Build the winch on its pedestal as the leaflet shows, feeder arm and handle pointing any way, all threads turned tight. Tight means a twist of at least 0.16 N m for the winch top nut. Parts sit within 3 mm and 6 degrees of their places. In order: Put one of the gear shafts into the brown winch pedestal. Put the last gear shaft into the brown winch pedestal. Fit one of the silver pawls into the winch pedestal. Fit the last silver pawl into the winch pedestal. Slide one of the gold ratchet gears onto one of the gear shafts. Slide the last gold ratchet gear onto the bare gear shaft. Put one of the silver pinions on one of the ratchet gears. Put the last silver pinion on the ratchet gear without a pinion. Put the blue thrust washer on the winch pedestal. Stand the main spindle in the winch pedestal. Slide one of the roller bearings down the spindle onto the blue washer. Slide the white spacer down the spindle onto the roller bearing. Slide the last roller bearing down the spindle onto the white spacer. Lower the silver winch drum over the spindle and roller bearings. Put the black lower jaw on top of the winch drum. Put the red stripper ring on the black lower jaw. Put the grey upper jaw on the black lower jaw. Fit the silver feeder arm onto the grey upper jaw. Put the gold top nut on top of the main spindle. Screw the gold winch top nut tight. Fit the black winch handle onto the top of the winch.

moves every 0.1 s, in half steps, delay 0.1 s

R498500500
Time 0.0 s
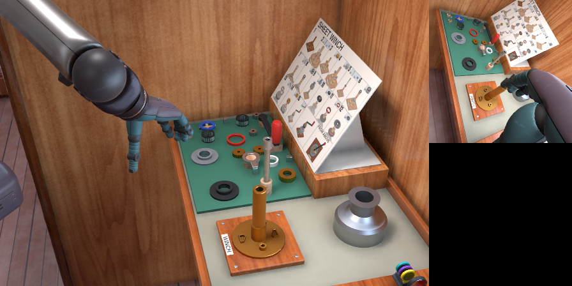C535 R470643446500600500553500585096t515488623i521606624m504606625r487607622l472604602e396557471

B502501497
B507502489
B513504478
B520505467
B526507456
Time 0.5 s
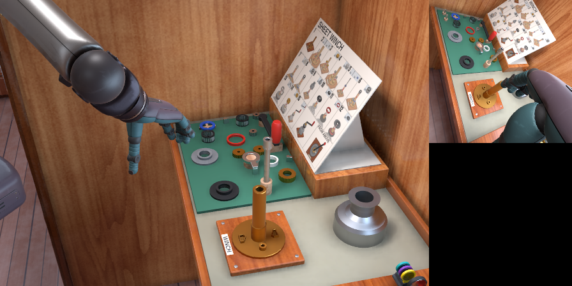C535 R471643443500600500558500582096t515488623i521606624m504606625r487607622l472604602e400557474

B532508447
B536509440
B540509434
B543510428
B545510425
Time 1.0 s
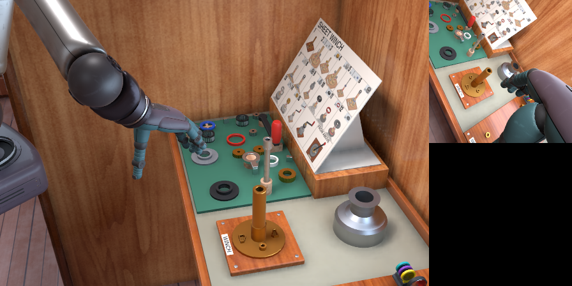C535 R476643437500600500575500566096t515488623i521606624m504606625r487607622l472604602e414557483

B546510423
B546510423
B545511424
B544510427
B541509431
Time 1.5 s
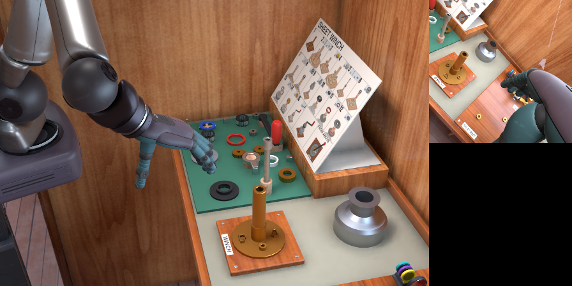C535 R480643427500600500591500541096t515488623i521606624m504606625r487607622l472604602e433557489

B537509437
B533508445
B528507454
B522506463
B515504473
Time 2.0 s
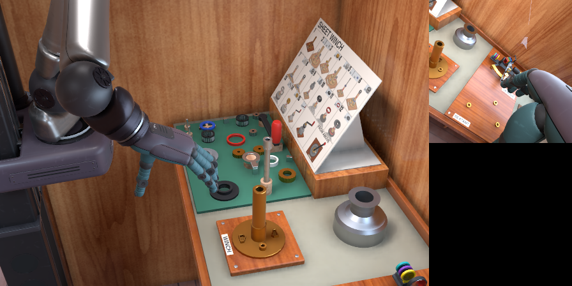C535 R481643419500600500598500522096t515488623i521606624m504606625r487607622l472604602e447557490

B509503484
hold
hold
R498498500
hold
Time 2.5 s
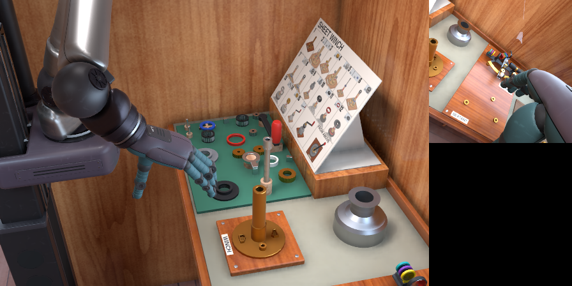C535 R481643418500600500598500519096t515488623i521606624m504606625r487607622l472604602e449557489

hold
hold
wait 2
Rm500497500
Ri498500500m500480498r500487501l500497502
Ri496500500m501453483r500460494l502476507
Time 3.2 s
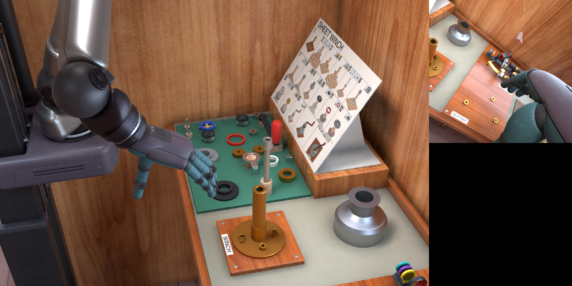C535 R481643418500600500598500519096t515488623i521606624m504604625r487606622l472604602e449557490

Ri495500500m502445459r502440468l506444494
Rm502462455r503451451l507440465
Ri498500500m501486469r503478455l504464454
Rl501493468
Rm500500496r500500492l500501487
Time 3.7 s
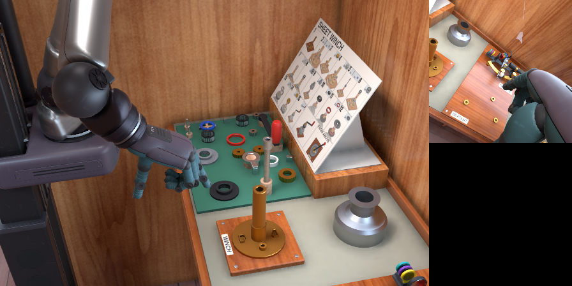C535 R481643418500600500598500519071t515488623i516604624m506544578r490540575l479537574e449557490

Rt500502501i500498501r500500497l501501495
R498506516500496500500t500512501i500489501
R497514536502492500500i500488501
R497528568502484500500t500513501i500487500l500500499
R496540598502478500500i500488500
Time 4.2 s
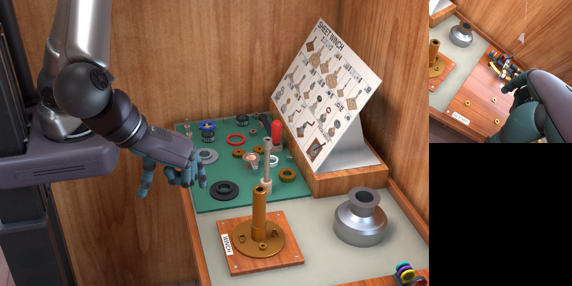C535 R481645422500600501598500522054t515499626i515593625m506544574r490540566l479539560e447556492

R495550622504474501500t500506499i500487500
R495556636504470501500t500509499i500487500
R496560641506468503500t500510500i500488500e439484533
R496560643506468503500t500510500i500488500e444488527
R496560643506468503500t500510500i500489500e451490520
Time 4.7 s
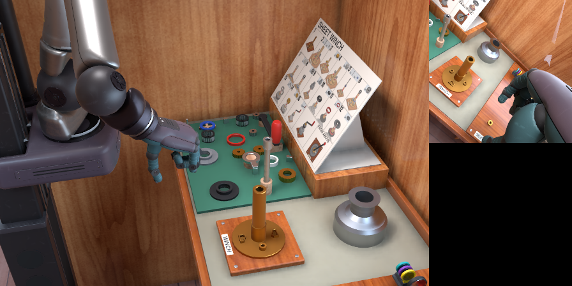C535 R480656449499600503591500542031t515512625i516573625m506544574r490540566l479539560e434552499

R494560644504468502500t500509500i500495500e458492515
R494560644504468502500t500510500i500496500e470494510
R496560645504468502500t500502500e487498508
R496560645506468503500t501515496i502482495m500500498r500500498l500500499
R496560643506468503500t500505500i500499500m501500500r499500500l501500500
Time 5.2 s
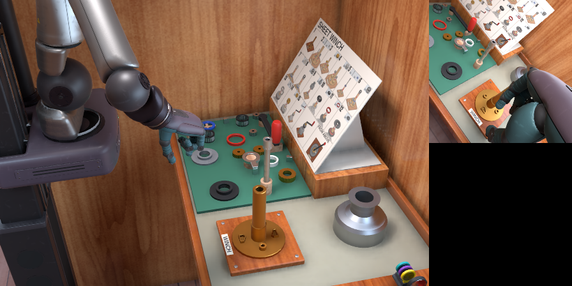C535 R480668477496600505580500560015t515524625i516565626m506544574r490540566l479539560e428551501

R496560643504468502500t501518495i502486495m500500499r500500499l500500499
R496562643504468502500t499498501i498509502
R494562644504468502500m500500501r500500501l500500501
R494562642504468502500m500500501l500500501
R496560643504468502500e577530560
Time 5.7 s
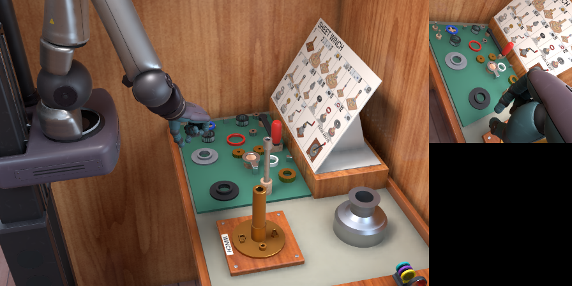C535 R479683511491599506561501579007t515531624i515562625m506544574r490540566l479539559e440554507

R496560643503468504500i500501500e578538572
R498560645503468504500
R498560645506470503500
R498560645506470503500
R498560645504468502500
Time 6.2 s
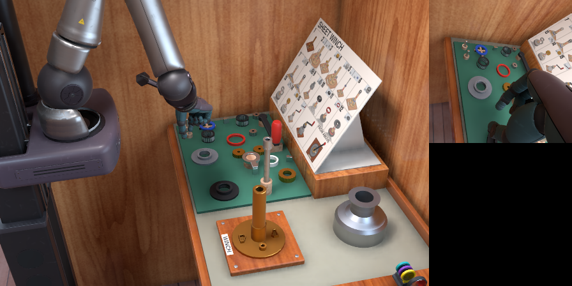C535 R478696542486599505540501592009t515530624i515564625m506544574r490540566l478539560e455563524

R498560647503468504500
R498560647503468504500
R496560645503468504500e531568587
R496560645504470502500e525572586
R497558637504470502500e520572579
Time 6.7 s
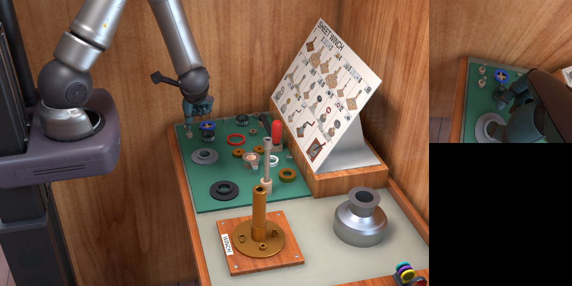C535 R477710574482598502517501599009t515530624i515564625m506544574r490540566l478539560e463576542

R496552627502474502500e515570570
R497542602502478502500e509558556
R499530574502484502500
R498518544502490502500
R499506520
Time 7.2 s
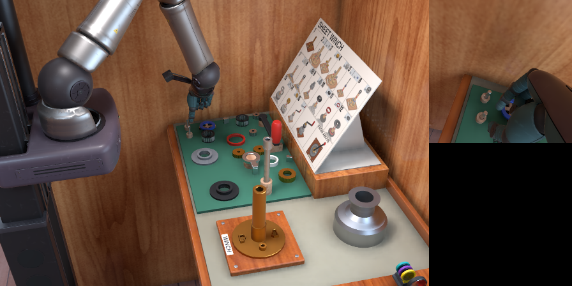C535 R477720597479598499499500600009t515530624i515564625m506544574r490540566l478539560e465588553

hold
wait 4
R499498496
hold
hold
hold
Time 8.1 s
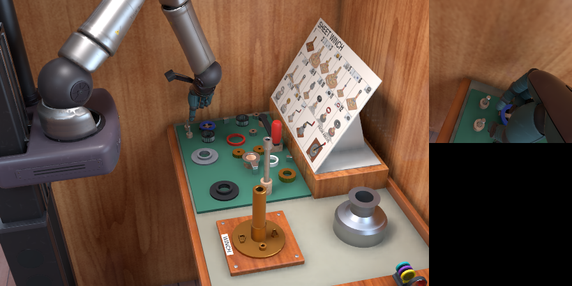C535 R477720599479598500498500600009t515530624i515564625m506544574r490540566l478539560e465588554

R494516497
R490534497500500498500
R488548497
R488548497
R490540497
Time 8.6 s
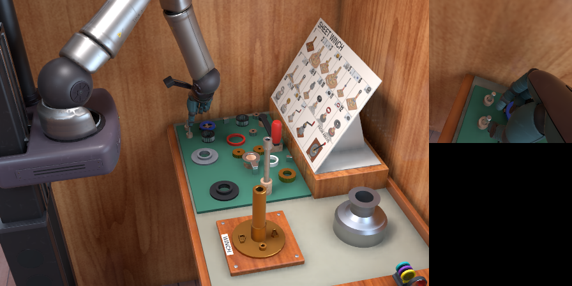C535 R475727598479598499498500600009t515530624i515564625m506544574r490540566l478539560e468594556

R490532497
R494520497
hold
hold
Rt500504500i500496500
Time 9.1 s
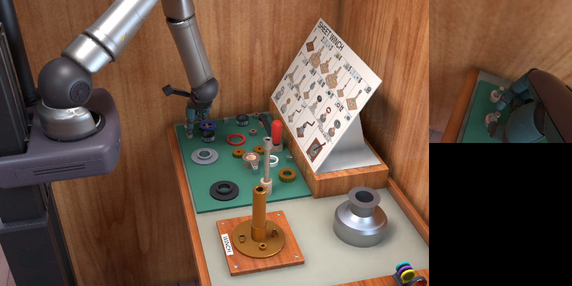C535 R474732598480598500498500600009t515530624i515564625m506544574r490540566l478539560e470597557

hold
Rt500504500i500496500
Rt500503500i500496500
Rt500503500i500496500
Rt500503500i500496500
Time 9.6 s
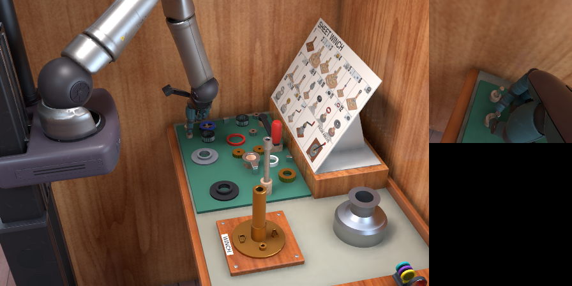C535 R474732598480598500498500600001t515535624i516558625m506544574r490540566l478539560e470597557

Rt500503500i501495500
Rt500499500i500498500
Rt501504499i501495498m500500499r500500499l501500499
Rt501508497i501492496m500500497r500500497l501500497
Rt501509497i501493497
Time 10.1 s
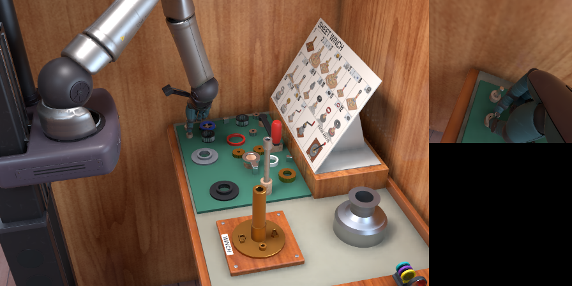C535 R474732598480598500498500600000t515536624i516555625m506544573r490540565l479539559e470597557

Rt501509497m500500497r500500497l501500497
Ri501493498m500500497r500500497l501500497
Rm500500497r500500497
Rm500500497r500500497l500500498
Rm500500497r500501497l500500498
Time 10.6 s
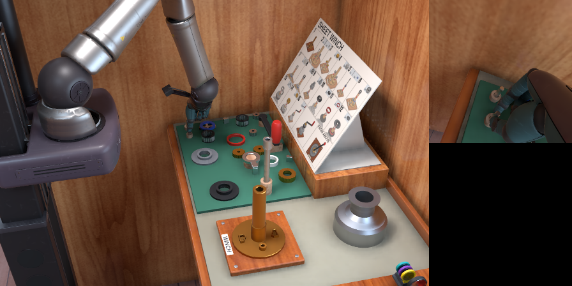C535 R474732598480598500498500600000t515537624i516555625m506544568r490540560l479539554e470597557

hold
R499486496m500500497r500501498l500501498
R499464492
R506442470t501507498m500500497r500501498e483452478
R514430435e485438462
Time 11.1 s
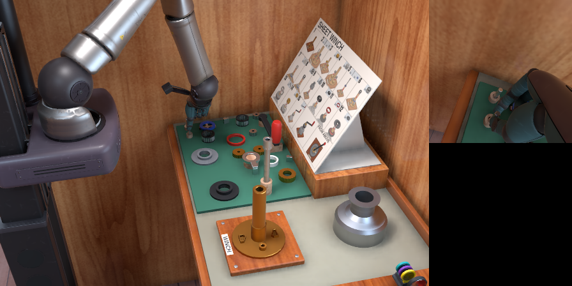C535 R475727597480598500498500600000t515537624i516555625m507544564r490541557l479540552e468593555

R523426400m500501498r499501499l500501499
R528424377
R532422363
R532422359r500501499l500501500e489438426
R533430355500502502500e489446430
